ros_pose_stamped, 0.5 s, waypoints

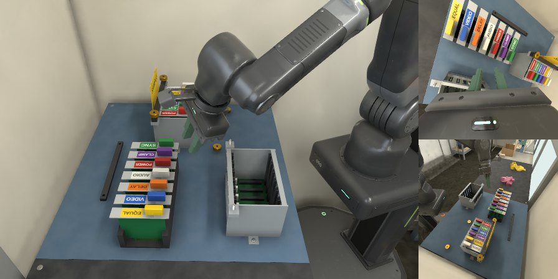R 584 -29 213, 21 -30 -93, 13 -93 33, 28. Camera 713 471 650, -25 -72 -64, -95 32 1
pose: {position: {x: 0.5838, y: -0.0287, z: 0.2134}, orientation: {x: 0.979, y: 0.083, z: 0.095, w: 0.163}}
gripper: {position: 0.0276}

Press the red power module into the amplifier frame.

pose: {position: {x: 0.6437, y: -0.0810, z: 0.1867}, orientation: {x: 0.975, y: -0.150, z: 0.160, w: 0.038}}
